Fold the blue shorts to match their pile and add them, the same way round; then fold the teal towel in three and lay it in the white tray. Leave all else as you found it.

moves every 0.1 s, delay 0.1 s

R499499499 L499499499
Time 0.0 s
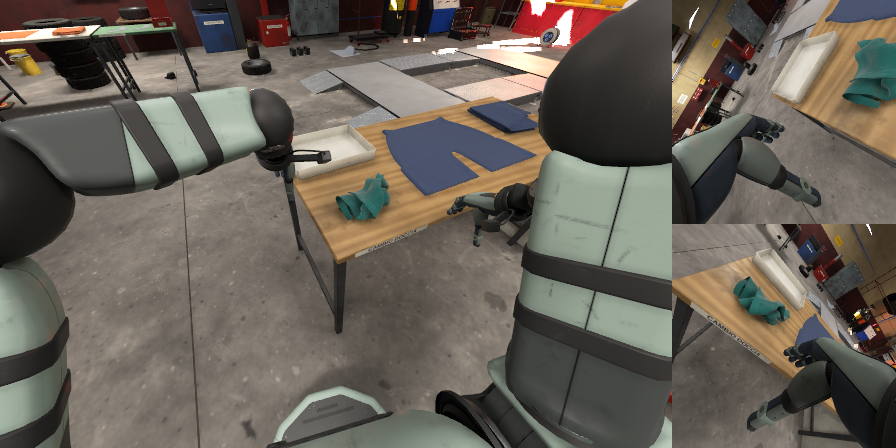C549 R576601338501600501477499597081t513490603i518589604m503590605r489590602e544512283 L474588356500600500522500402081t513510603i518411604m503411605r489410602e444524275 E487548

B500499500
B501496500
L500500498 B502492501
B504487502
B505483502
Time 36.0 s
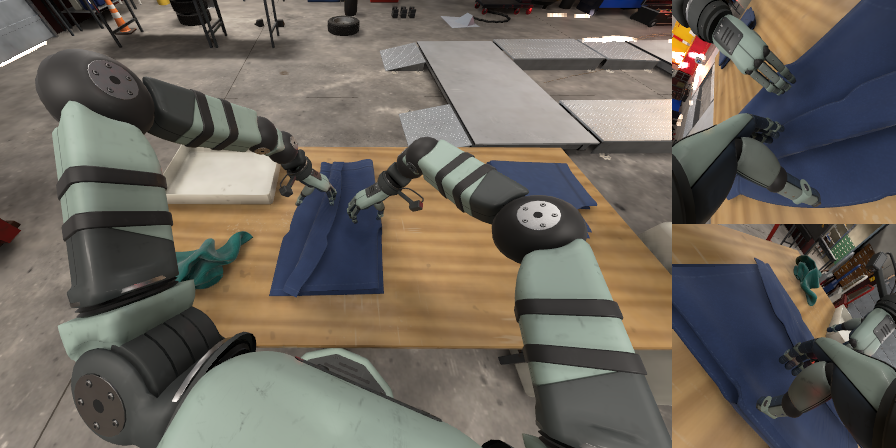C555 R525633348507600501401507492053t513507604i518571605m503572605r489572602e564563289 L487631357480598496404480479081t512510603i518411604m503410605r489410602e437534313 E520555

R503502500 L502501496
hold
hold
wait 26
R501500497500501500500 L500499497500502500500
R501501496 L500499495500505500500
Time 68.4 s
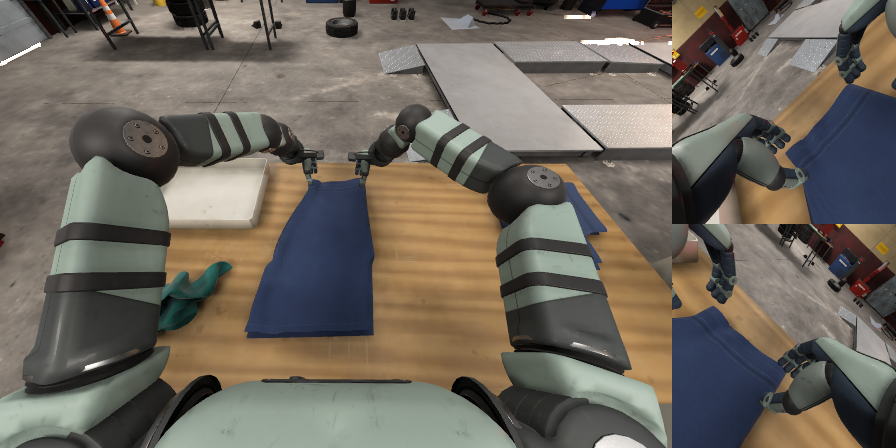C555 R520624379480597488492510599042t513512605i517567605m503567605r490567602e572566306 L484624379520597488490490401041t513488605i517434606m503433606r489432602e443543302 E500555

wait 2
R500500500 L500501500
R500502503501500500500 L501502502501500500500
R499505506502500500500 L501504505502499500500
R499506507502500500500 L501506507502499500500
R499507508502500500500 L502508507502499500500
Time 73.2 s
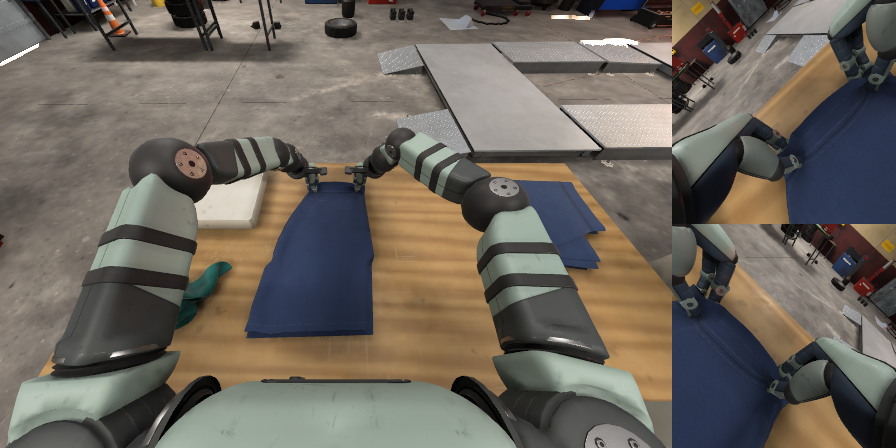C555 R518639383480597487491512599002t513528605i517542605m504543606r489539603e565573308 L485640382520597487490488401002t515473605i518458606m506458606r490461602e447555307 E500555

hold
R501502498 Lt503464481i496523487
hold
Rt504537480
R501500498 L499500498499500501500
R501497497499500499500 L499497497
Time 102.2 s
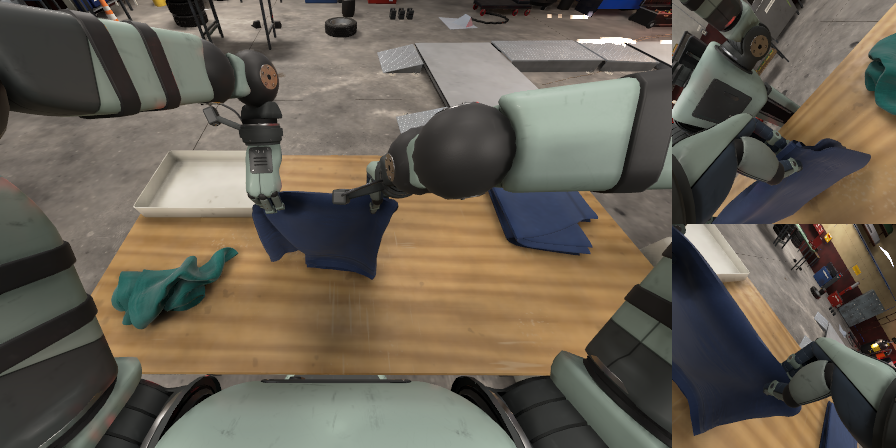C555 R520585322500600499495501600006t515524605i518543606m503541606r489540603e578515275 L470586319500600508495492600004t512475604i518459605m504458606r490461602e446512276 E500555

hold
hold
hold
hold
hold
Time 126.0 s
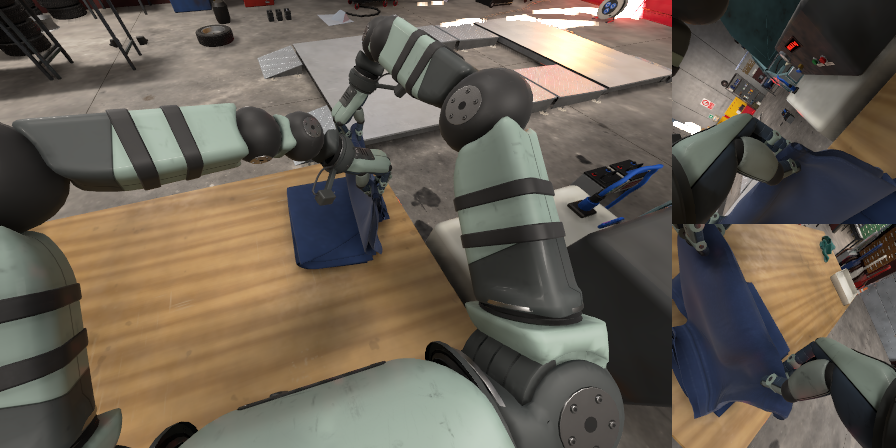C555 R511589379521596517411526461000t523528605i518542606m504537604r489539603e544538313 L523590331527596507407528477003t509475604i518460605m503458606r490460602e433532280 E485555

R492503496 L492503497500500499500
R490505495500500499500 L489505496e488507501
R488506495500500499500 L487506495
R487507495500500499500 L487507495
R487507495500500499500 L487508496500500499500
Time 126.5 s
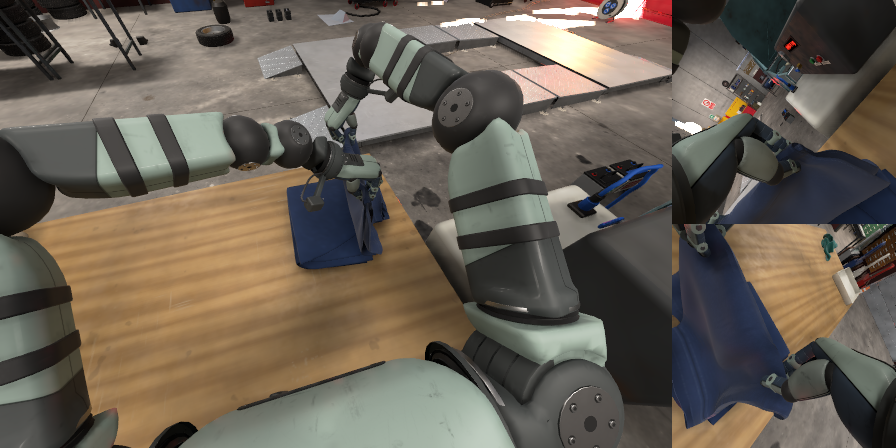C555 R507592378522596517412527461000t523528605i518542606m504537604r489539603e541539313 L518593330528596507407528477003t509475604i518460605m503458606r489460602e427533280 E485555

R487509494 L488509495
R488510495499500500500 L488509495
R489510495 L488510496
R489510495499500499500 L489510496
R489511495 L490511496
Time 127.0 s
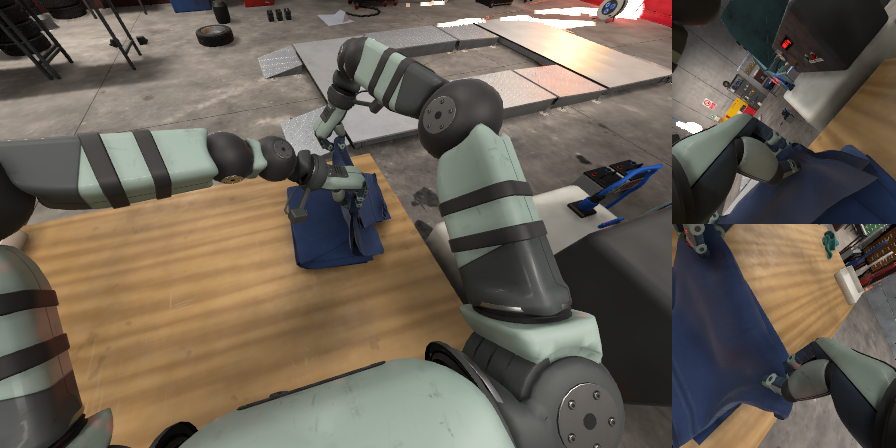C555 R500598376523596515412527461000t523528605i518542606m504537604r489539603e537541314 L512598328528596507407529477003t509475604i518460605m503458606r490460602e422536279 E485555

R490511496 L490511496
R491511496500501500500 L490512496
R491512495499501500500 L490512496
R491512495499501500500 L490513496
R491512496 L490512496
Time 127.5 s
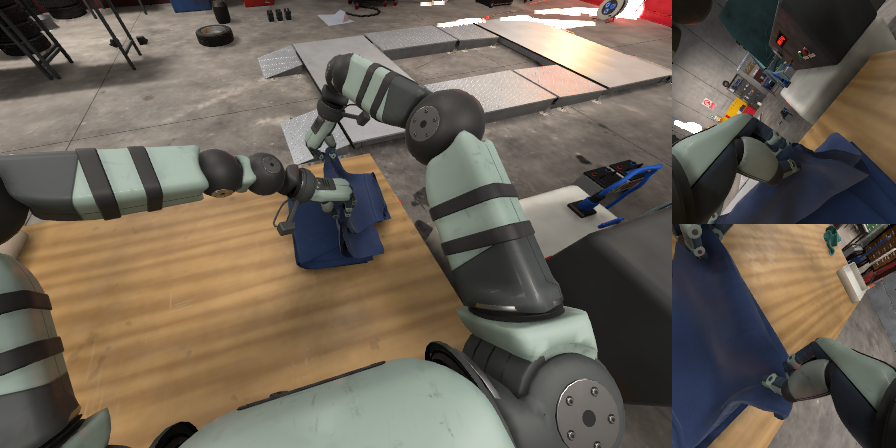C555 R495605374524596514412527461000t523528605i518542606m504537604r489539603e535545314 L506605327529596507407529477003t509475604i518460605m503458606r490460602e418539279 E485555

R491513495499501499500 L491512496
R490512495e487515502 L491512496
R490511496 L490512496
R490512496 L489512496
R491511496499501500500 L490512496
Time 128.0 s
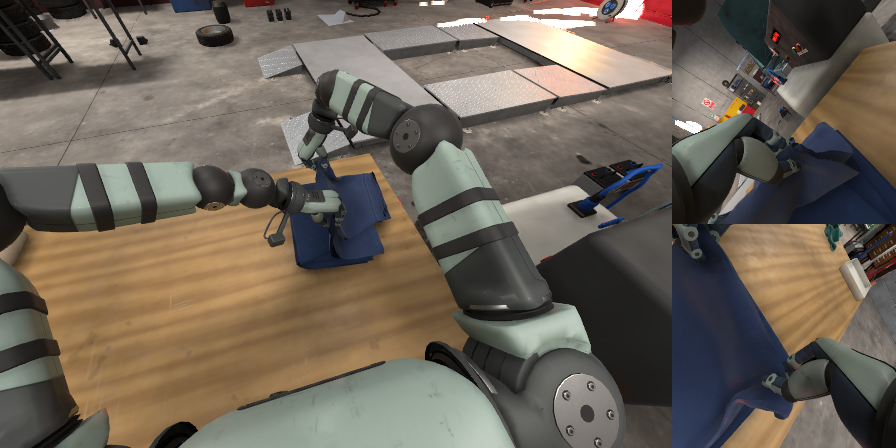C555 R488612373525596513412528462000t523528605i518542606m504537604r489539603e531550315 L500613325529596507407529477003t509475604i518460605m503458606r490460602e414542278 E485555

R491512495 L491512496
R491511495 L491512496
R491511495 L490511496
R491511496 L490510497
R492511496 L491510497
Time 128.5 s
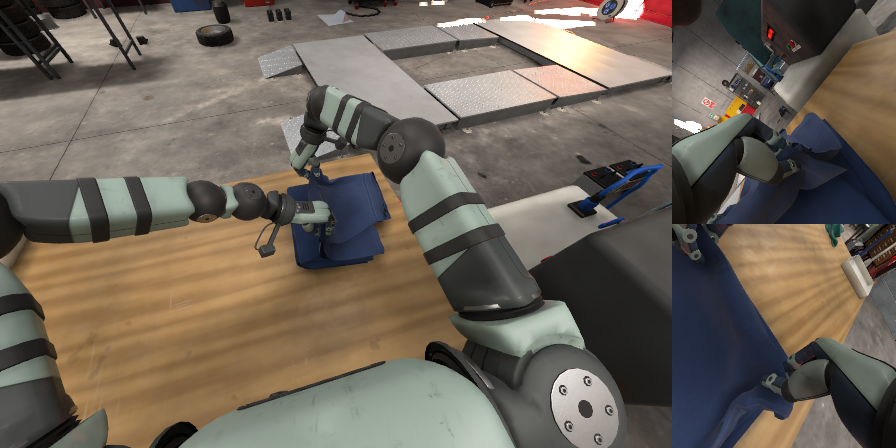C555 R483619372525596511412527462000t523528605i518542606m504537604r489539603e527555315 L495619324529596507407529477003t509475604i518460605m503458606r490460602e411545278 E485555

R494509496499501500500 L493509497
R495506496 L495507497
R497504497 L496505497
R498502497 L498503498
R500501497
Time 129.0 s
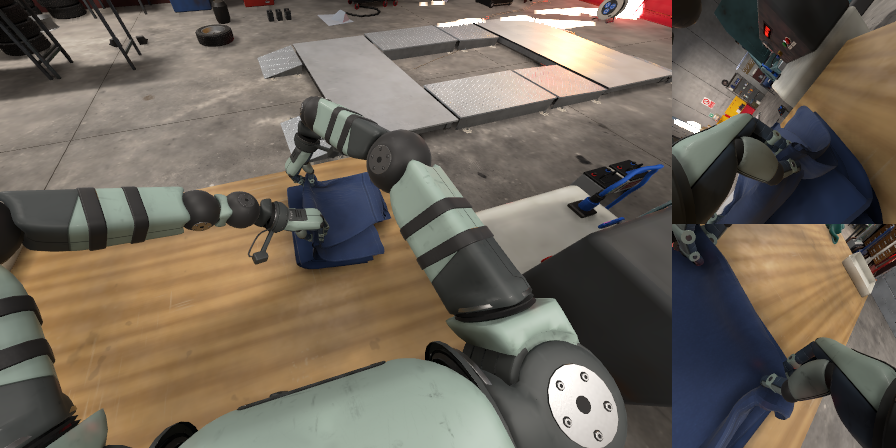C555 R480623371525596510411527463000t523528605i518542606m504537604r489539603e525558315 L492623323529596507407529477003t509475604i518460605m503458606r490460602e409547277 E485555

R501500498 L500500499
hold
hold
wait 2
R502499498 L501499499
L502499500
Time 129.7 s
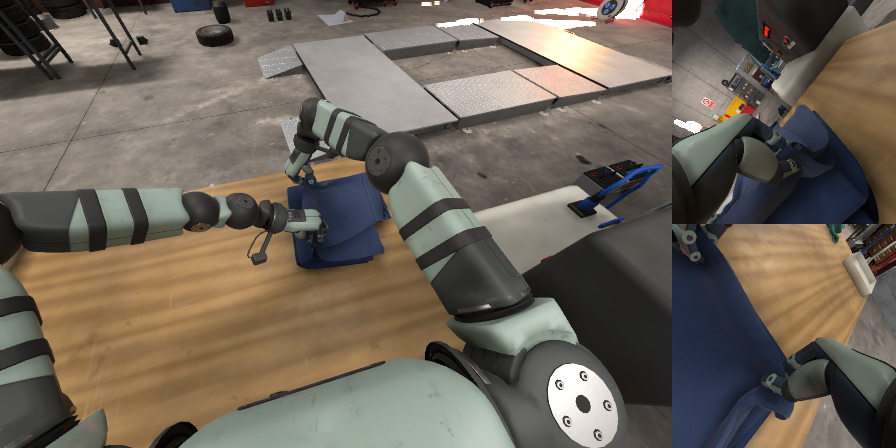C555 R480623371525596510411527463000t523528605i518542606m504537604r489539603e524558315 L492623323529596507407529477003t509475604i518460605m503458606r490460602e409547277 E485555

R502499498
hold
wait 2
R499500497 L499500498
R497500497 L497500497e495505499
R495500496 L494500497
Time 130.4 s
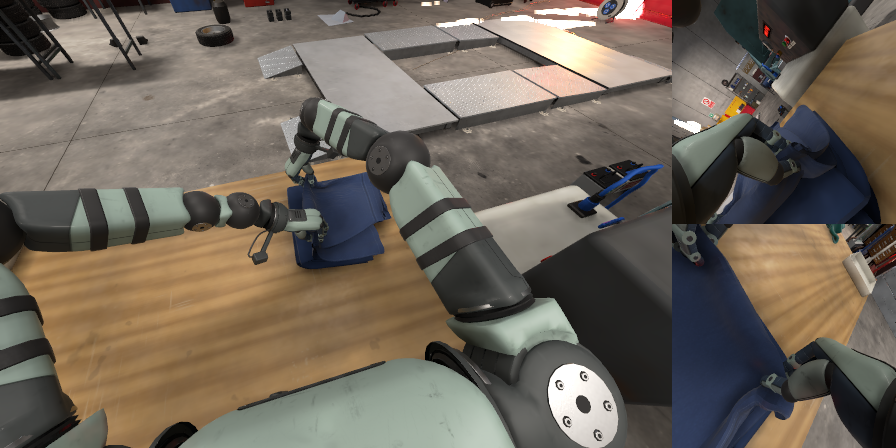C555 R480623371525596510411527463000t523528605i518543606m504537604r489539603e524559315 L491623323529596507407529477003t509475604i518460605m503458606r490460602e408548277 E485555

R494501496500501499500 L493501497
R494502496 L493502497
R494502496500501500500 L494502497
R496502497 L495503497
R497504497500501501500 L496504498
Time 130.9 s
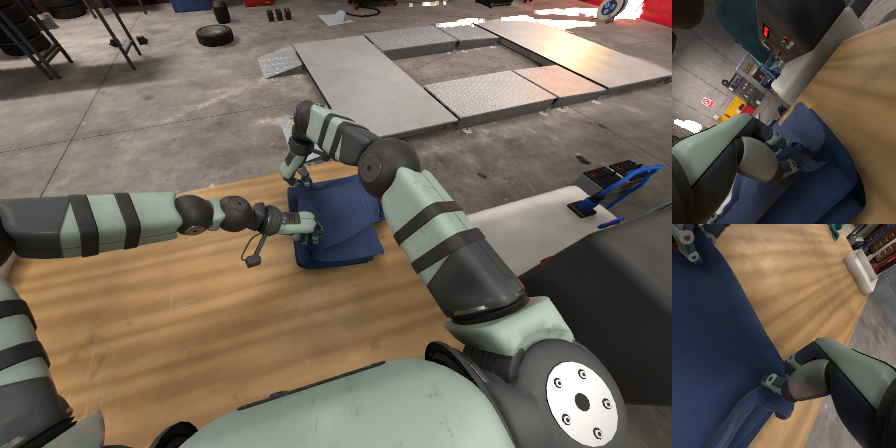C555 R476625370526596510411528464000t523528605i518543606m504537604r489539603e521561315 L488625322529596507407529477003t509475604i518460605m503458606r490460602e405549276 E485555

R497505497 L496506498
R497506498500502500500 L497506498
R498505498 L498505498
R500504497 L499504499
hold
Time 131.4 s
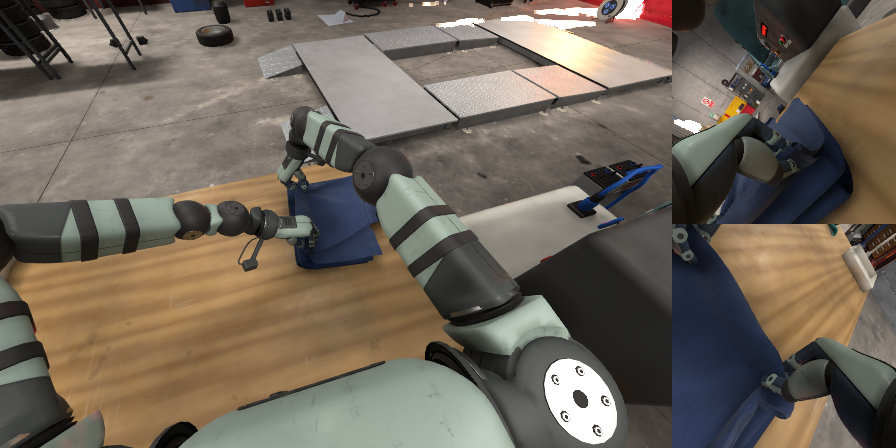C555 R474627370526596509410528466000t523528605i518543606m504537604r489539603e520564314 L486628322529596507407530477003t509475604i518460605m503458606r490460602e405550276 E485555

R502500498
hold
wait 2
R500500498500500501500t495532485i498480490m501495497r500502500 L499500498500500501500t507468486i498516491m501509494r500501499
R499500497500500502500t492512495i500499498m499511501r499513502 L498500498500500503500t504486496i500498500m500494499r499488501
R498499497500500503500t490488500i500521501m499531503r499531502 L497500498500500503500t503510500i500476502m499481500r498472502
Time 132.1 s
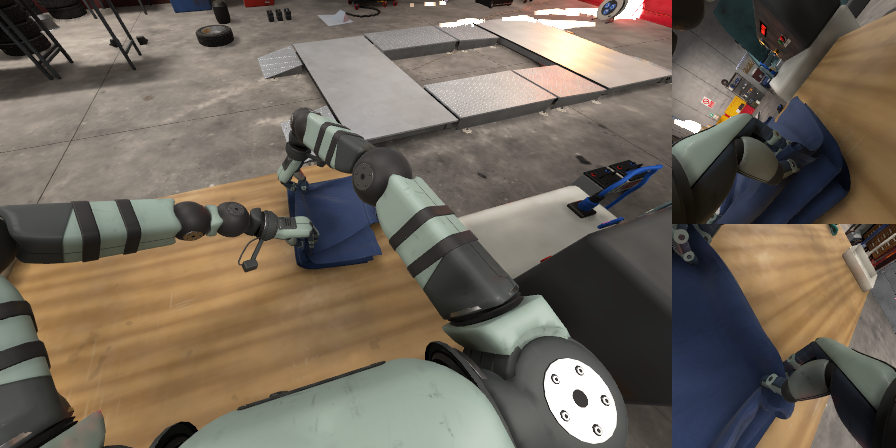C555 R474628370525596509410527465000t523528605i517543606m503537605r489540603e520564315 L486628322528596507407528477004t510474604i518459605m506457606r489458603e405550276 E485555

R498499497t490479500i500524500m500529502r500527500 L497499498499500503500t503519501i500472501m498474500r499473500
R497499497499500502500t492476500i499525498m502524499r501516498 L497499498499500503500t502524501i499476499m498479499r501484499
R497499497499500503500t497485499i500514498m502511498r501507498 L498499498500500503500t501514500i500486498m499487499r502492498
R498499497499500503500t499495499i500506499r501505499 L498499498500500502500t500504499i500495499m500495499r501496499
R499499497499500502500t501500500m500501499 L498499499499500502500
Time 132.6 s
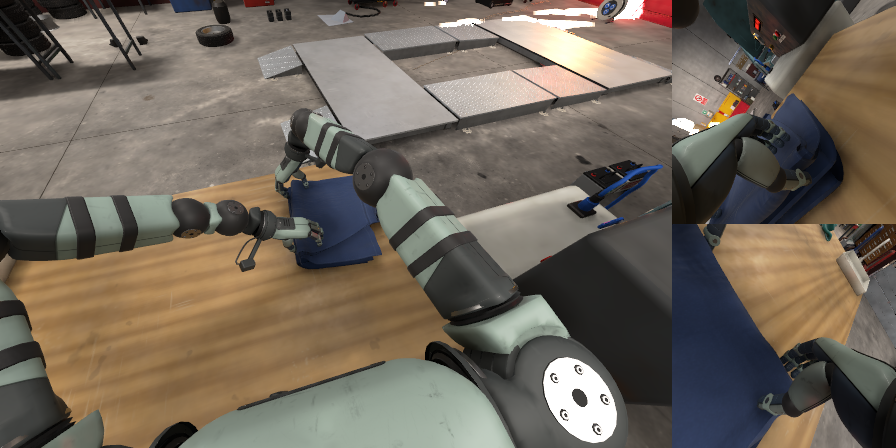C555 R472628369521598508409522465053t512506604i517572605m503572605r489569603e521565315 L484628321522597506406523477053t513494605i518429605m503429605r489430603e406547275 E485555

R499499497499500502500i500499501 L497499499499500503500t500499500
R498499497499500502500i500499500 L497499498499500503500
R499499497499501503500i500499500 L498499498499500503500
R498499496 L498499498500500503500
R499498497500500502500 L498499498500500503500
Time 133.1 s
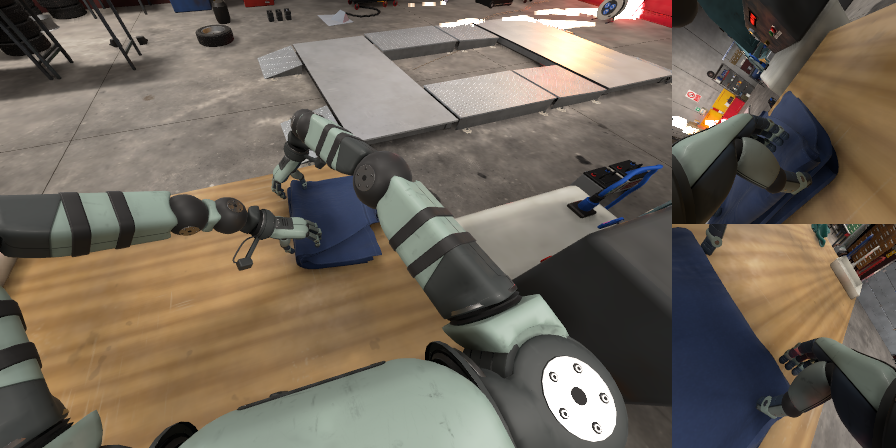C555 R470628369516598506408517465053t513507604i517571605m503572605r490572603e521566315 L482628320517598504405518476052t513493604i518428605m504428605r489428602e407545275 E485555

R498499496499500503500 L498499498
R499499497499500503500 L497499498499500502500
R499499497499500502500 L497499498499500503500
R499499497499500502500 L498498498499500503500
R498499496499500503500 L498498498500500503500
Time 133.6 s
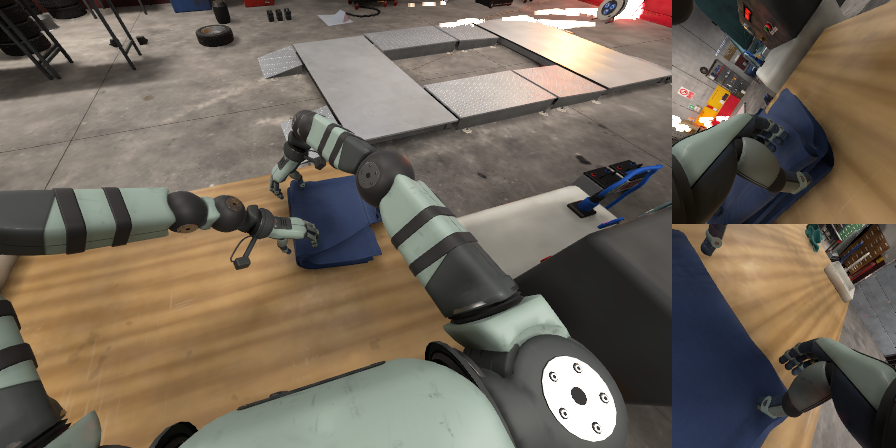C555 R468628368512599504407513465053t513507604i517571605m503572605r490572603e521567315 L480628320513599503404513476052t513493604i518428605m504428605r489428602e408542274 E485555

R498497497500500503500 L498498498500500503500
R499495497500501502500 L498496498499500503500
R499493497499502502500e499501500 L498493498499499502500
R499489497499502503500e500499500 L498490498500498502500
R499487496499503503500 L498488498500498503500
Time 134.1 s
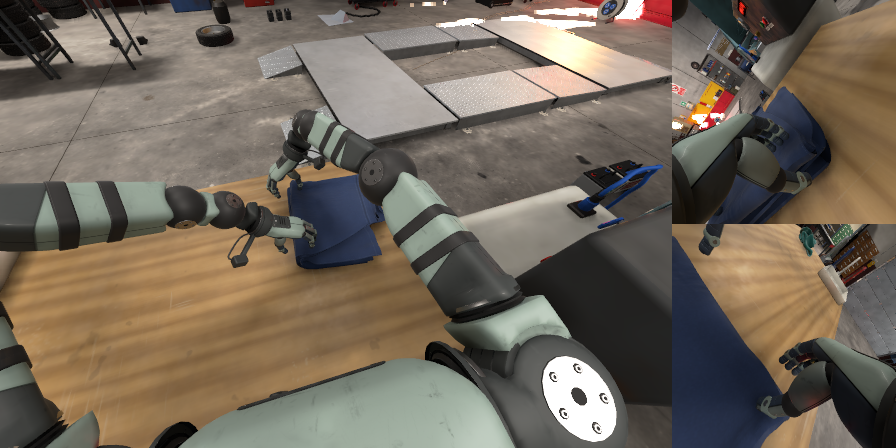C555 R466625368507600502406508467053t513506604i517571605m503572605r490572603e523565316 L478625319508600502404508475052t513493604i518428605m504428605r489428602e409539273 E485555

R498486496499504502500 L498486498499498503500
R497486495499504502500 L497486496499497502500
R496486493500505503500 L495486495499496502500
R495486492500506502500 L493485493499496502500
R493484491499507502500 L493484491500495502500
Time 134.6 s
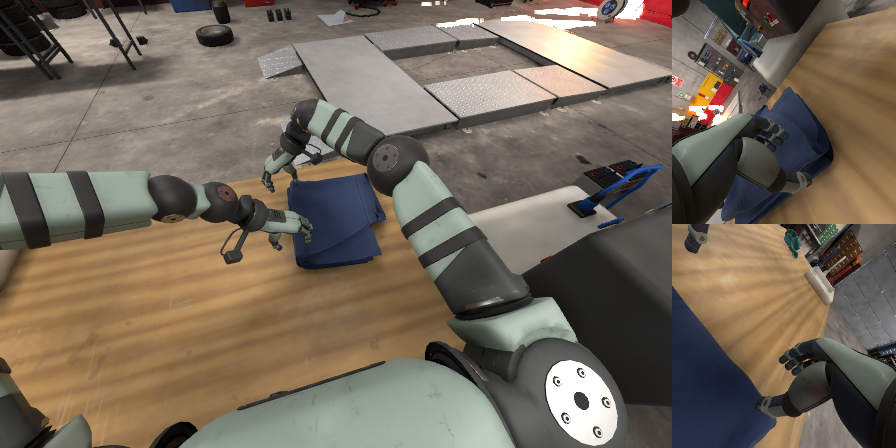C555 R464618366503600501403503474053t513507604i517571605m503572605r490572603e528558316 L476619317503600501405503469052t513493604i518428605m504428605r489428602e408532267 E485555

R491483489499509502500 L492484490500494502500
R491484489500509502500 L491484490499494502500
R496489493500505502500 L495490494499496501500
R500496497500502501500
L500500500
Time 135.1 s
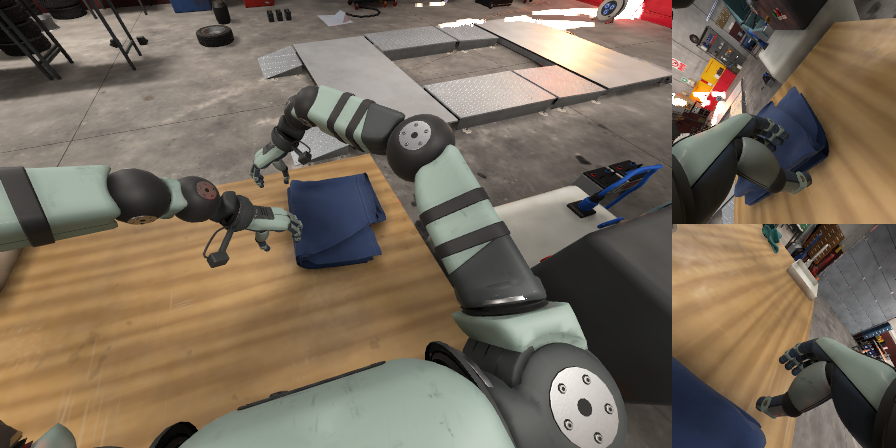C555 R460611362500600500401500487053t513507604i517571605m503572605r490572603e532552317 L472612314501600500408501461052t513493604i518428605m504428605r489428602e406528261 E485555

hold
hold
hold
B500502500
L501499499 B498506500
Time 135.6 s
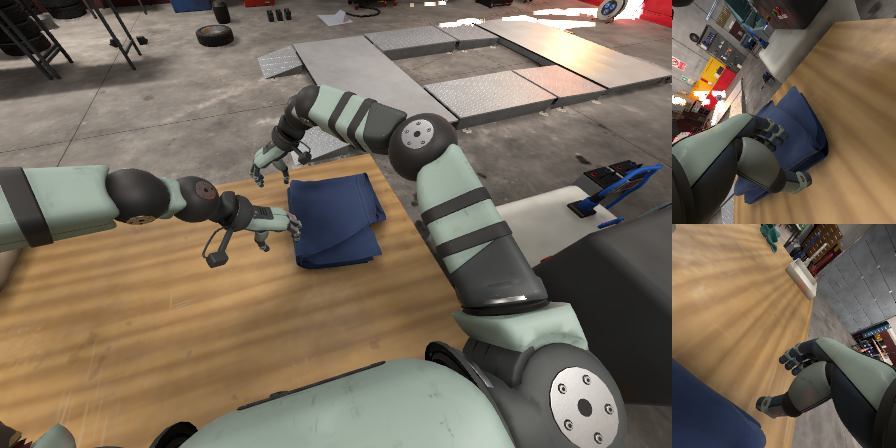C555 R460611362500600500401500487053t513507604i517571605m503572605r490572603e532552317 L471612314501600500408501461052t513493604i518428605m504428605r489428602e406528261 E485555

B496513501
B493520501
B491527501
B490534502
B488539502
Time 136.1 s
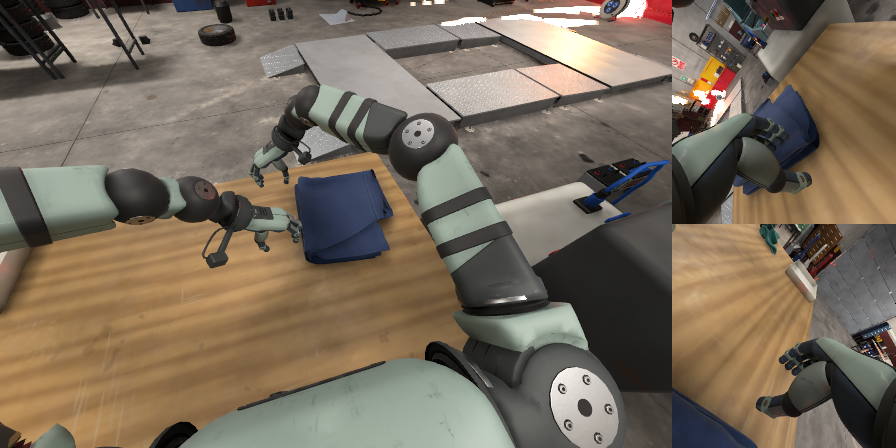C555 R460611362500600500401500487053t513507604i517571605m503572605r490572603e530552315 L471612313500600500408500461052t513493604i518428605m504428605r489428602e403528259 E485555

B486545502
B484550503
B483554503
B482558503
B481561503
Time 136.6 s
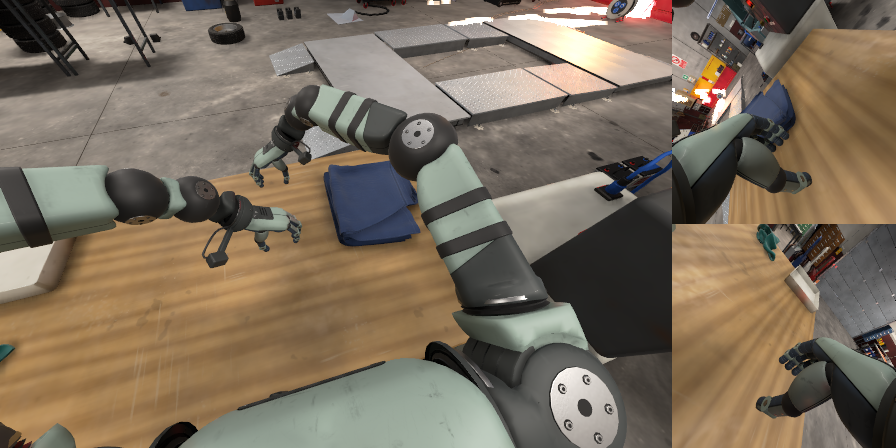C555 R460611362500600500401500487053t513507604i517571605m503572605r490572603e532552317 L471612314500600500408500461052t513493604i518428605m504428605r489428602e406528261 E485555

B480563503
B479566503
B479567504
B479568504
B479567503
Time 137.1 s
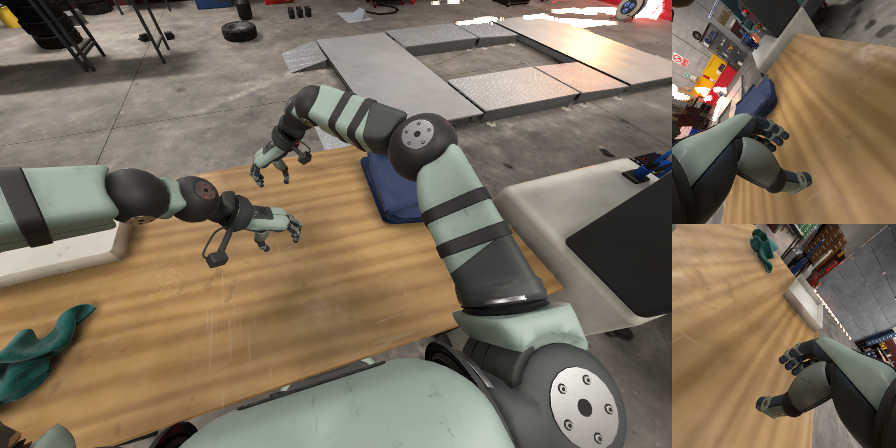C555 R460611362500600500401500487053t513507604i517571605m503572605r490572603e529552315 L471612314501600500408501461052t513493604i518428605m504428605r489428602e402528259 E485555

B479566503
B480564504
L502499500500500501500 B480562504
B482559503
B483556502
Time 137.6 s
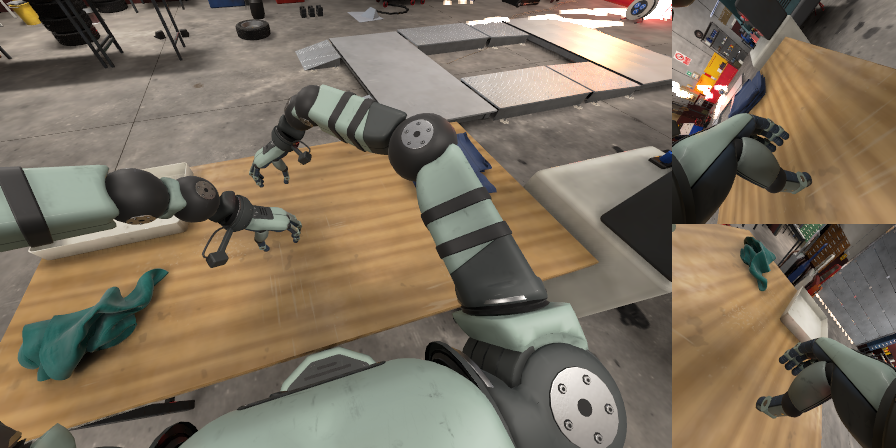C555 R460611362500600500401500487053t513507604i517571605m503572605r490572603e530552315 L472612314500600500408500461052t513493604i518428605m504428605r489428602e404528259 E485555

B484552502
B485546503
B487542503
R502499499 B489536502
B491530501
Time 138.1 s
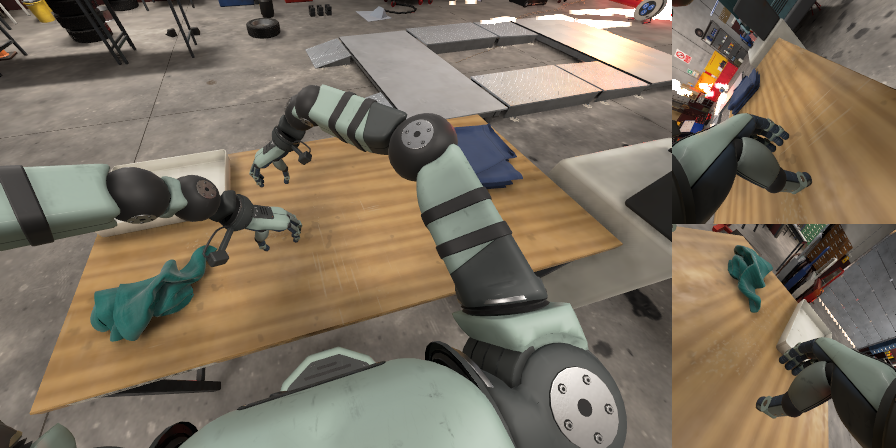C555 R460611362500600500401500487053t513507604i517571605m503572605r490572603e531552316 L472612314500600500408500461052t513493604i518428605m504428605r489428602e405528261 E485555

B492523501
B495516501
B497509500
hold
L502500500
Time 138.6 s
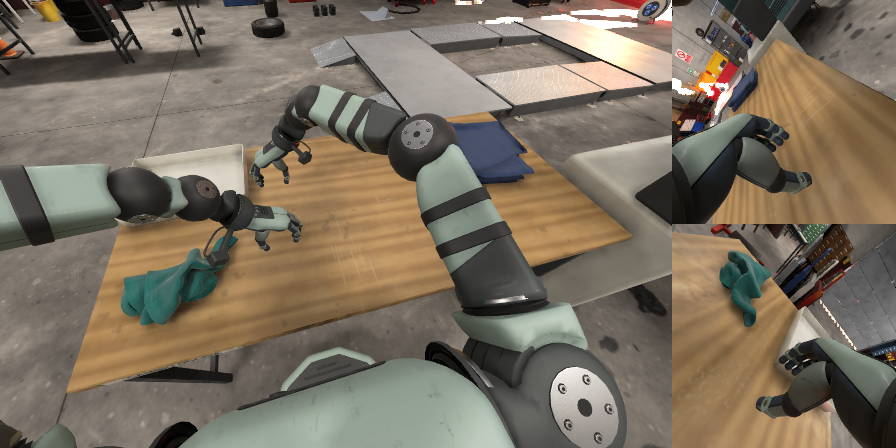C555 R460611362500600500401500487053t513507604i517571605m503572605r490572603e533552317 L472612314500600500408500461052t513493604i518428605m504428605r489428602e407528262 E485555

hold
hold
hold
E504501
E523502
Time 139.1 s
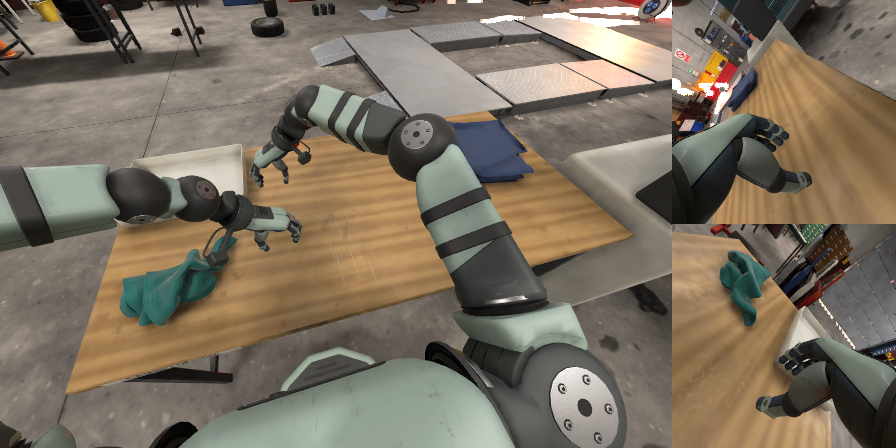C555 R460611362500600500401500487053t513507604i517571605m503572605r490572603e532552317 L471612314500600500408500461052t513493604i518428605m504428605r489428602e406528261 E485555

E554504
E586506
E609508
E616509
E603508
